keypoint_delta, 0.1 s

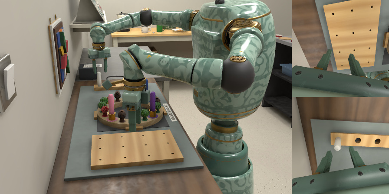R -248 433 1509, 0 100 -1, 91 0 42, 48. L -35 412 823, 0 100 0, 23 0 97, 48. Base. Camera 557, 0 36 93, 100 0 0

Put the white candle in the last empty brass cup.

R492527508497500501497501501 L500500500 B500500500
